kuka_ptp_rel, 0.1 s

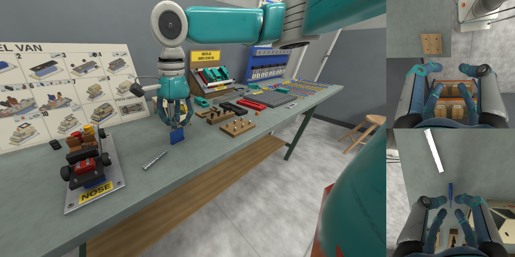R joints 61 55 -63 110 77 -89 110, 423 -231 72, 0 0 -100, 71 -71 1, 25, tips 0 -18 123, 19 0 123, 0 20 123, -19 0 123. L joints 116 81 -105 127 -69 74 -80, 353 279 239, 0 0 -100, -78 -62 0, 44, tips 0 29 123, 29 0 123, 0 -28 123, -29 0 123. Torso joints 486. Base. Head -41 32. Camera 145 -58 251, 64 -55 -53, -65 -76 0

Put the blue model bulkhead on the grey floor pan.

R: PTP_REL {A1 -0.50, A2 -0.16, A3 -0.31, A4 -0.16, A5 -0.60, A6 0.47, A7 -0.08}
R: GRIP(15.2)
R: SET_thumb({thumb_x 0.0, thumb_y 2.9, thumb_z 0.0})
R: SET_index({index_x -2.9, index_y 0.0, index_z 0.2})
R: SET_middle({middle_x 0.0, middle_y -3.3, middle_z 0.1})
R: SET_ring({ring_x 2.9, ring_y 0.0, ring_z 0.2})
L: GRIP(44.0)
